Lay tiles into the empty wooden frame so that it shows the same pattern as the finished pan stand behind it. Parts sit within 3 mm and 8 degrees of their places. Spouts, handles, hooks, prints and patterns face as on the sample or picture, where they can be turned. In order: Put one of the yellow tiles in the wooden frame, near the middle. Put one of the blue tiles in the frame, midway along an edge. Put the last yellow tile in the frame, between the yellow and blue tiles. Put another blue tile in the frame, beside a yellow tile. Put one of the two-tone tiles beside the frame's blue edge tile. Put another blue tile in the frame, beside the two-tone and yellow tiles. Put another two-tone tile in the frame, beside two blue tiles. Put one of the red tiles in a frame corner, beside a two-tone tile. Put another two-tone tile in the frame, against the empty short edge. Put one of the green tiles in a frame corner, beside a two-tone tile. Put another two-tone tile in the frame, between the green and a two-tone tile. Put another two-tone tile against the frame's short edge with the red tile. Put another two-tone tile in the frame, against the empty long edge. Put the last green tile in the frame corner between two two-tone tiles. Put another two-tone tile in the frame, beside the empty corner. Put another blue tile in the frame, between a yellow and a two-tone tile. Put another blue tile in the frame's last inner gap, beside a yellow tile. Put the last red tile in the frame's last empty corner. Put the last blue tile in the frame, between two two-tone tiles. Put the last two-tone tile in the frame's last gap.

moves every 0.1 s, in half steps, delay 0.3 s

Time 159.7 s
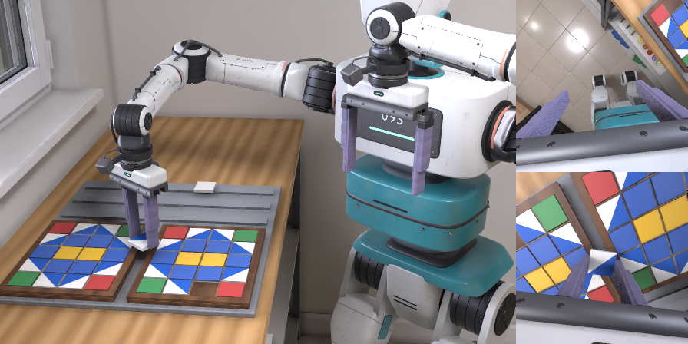C525 R440689567499600501422499562047e458611637 L549634524499600500427500569128e608579478

R574502424500466500500
R571504427500466500500
R560508437499466498500
R547514453497470499500
R528514471497478499500
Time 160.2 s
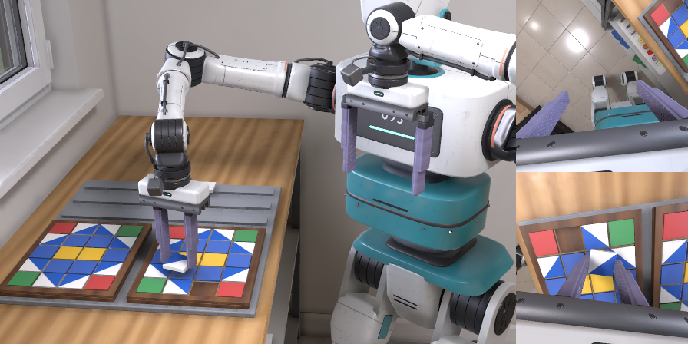C525 R460689545499600501406499533047e457609617 L550634524500600500427500569128e608579478

R515510484500486500500
R506504493500494500500
hold
hold
hold
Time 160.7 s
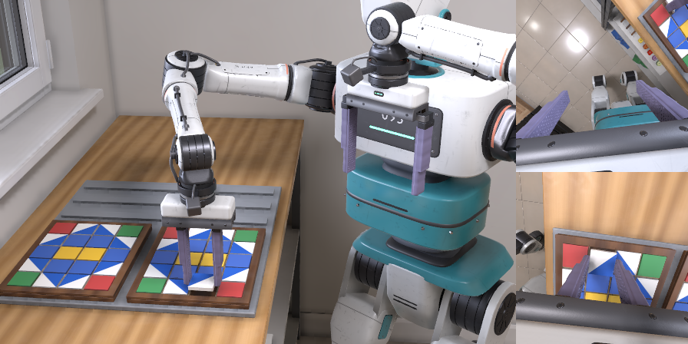C525 R470692536500600500401500512047e458610609 L549634524499600500427500569128e608579478

R500504500e502492499
R500508500e501496497
R500508500
R499510503
hold
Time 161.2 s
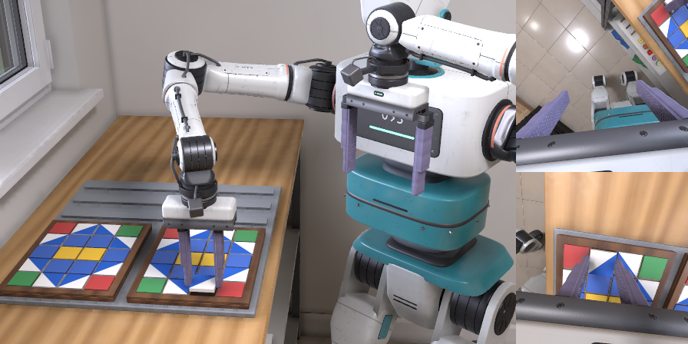C525 R470693536500600500401500512047e458610609 L550635524499600500427499569128e608579478

R500504500500500500510
hold
hold
hold
hold
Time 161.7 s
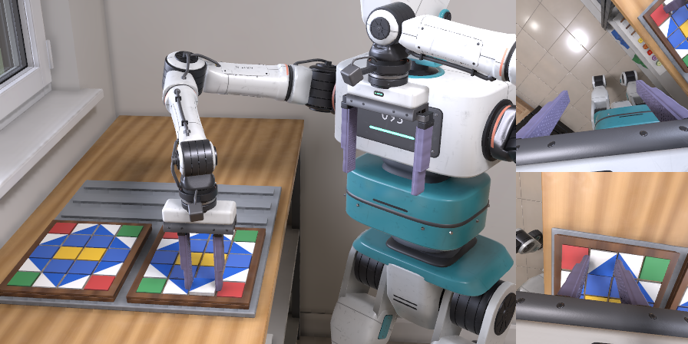C525 R470695536500600500401500512047e458611609 L550634524499600500427499569128e608579478

hold
R500492500
R501480502500498500540
R501460504500500500540
R501442508500500500540
R501424521500500500540
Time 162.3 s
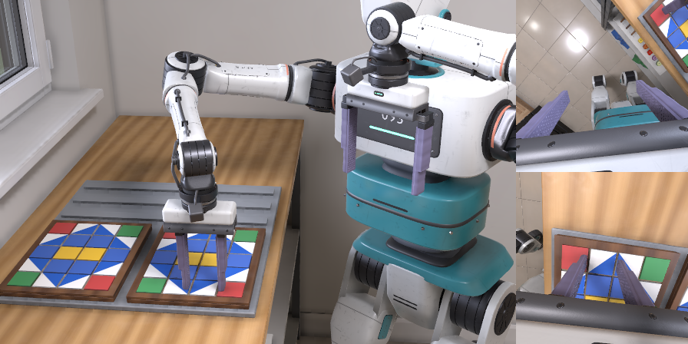C525 R470693536500600500401500512057e458610609 L549634524499600500427500569128e608579478

R504416533500500500540e504462539
R507418547500500500540e505462547
R509422559502500499531
R510430567
R511440575
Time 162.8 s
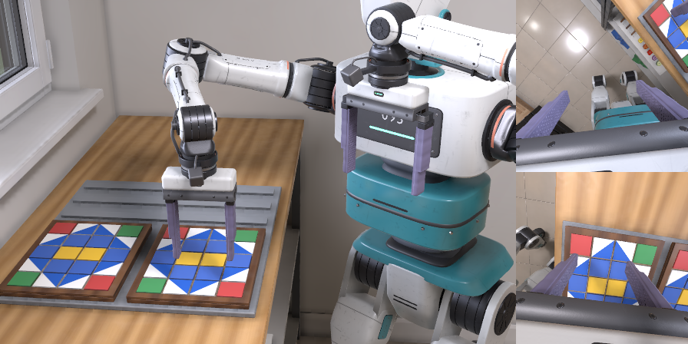C525 R470675542500600499401500512097e459602618 L549634524499600500427499569128e608579478

R513448581
R511456581
R510466573
R509476559
R506486538
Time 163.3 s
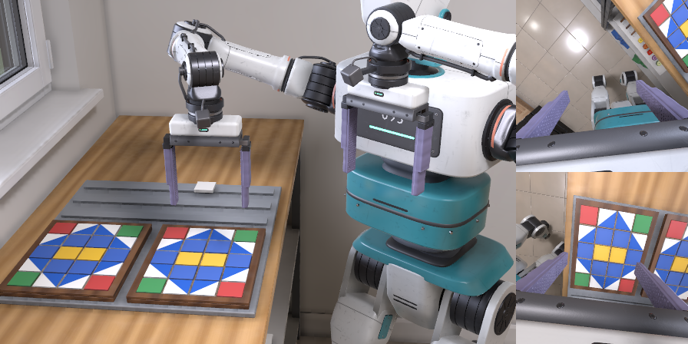C525 R474657564500600499401500512128e461600637 L550634524499600500427499569128e608579478

R503494520
R501498508
hold
hold
hold
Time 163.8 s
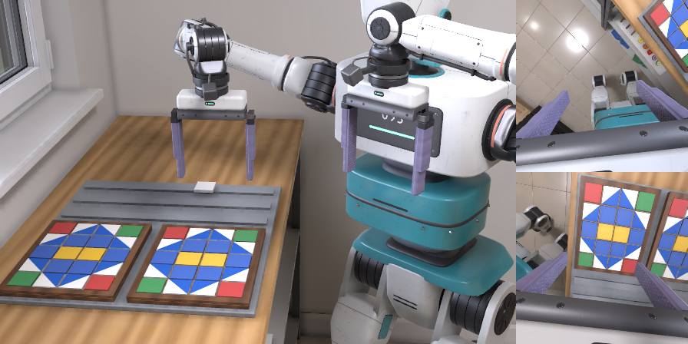C525 R475653573500600500401500512128e462601645 L550634524499600500427499569128e608579478

hold
hold
hold
hold
hold
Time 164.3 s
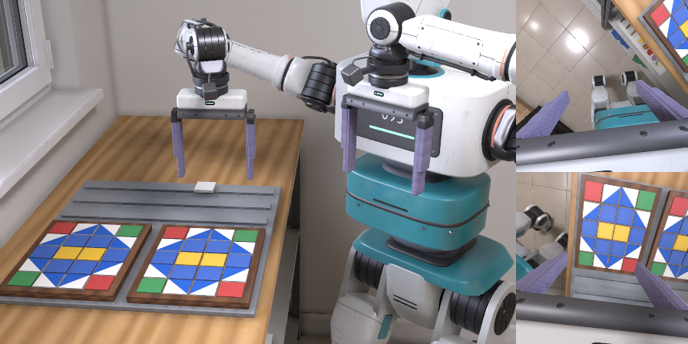C525 R475653573500600500401500512128e462601645 L550634524499600500427500569128e608579478

hold
hold
hold
hold
hold
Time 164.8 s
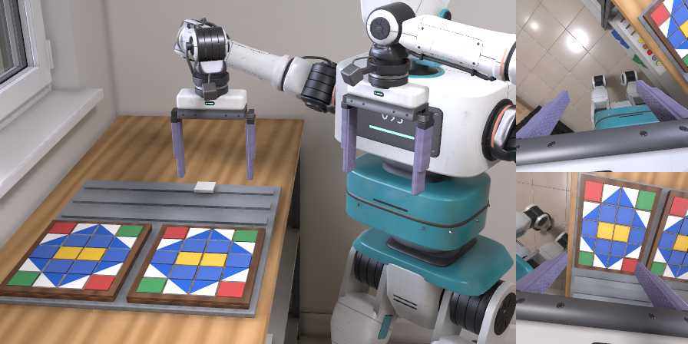C525 R475653573500600500401500512128e462601645 L550634524499600500427500569128e608579478

done
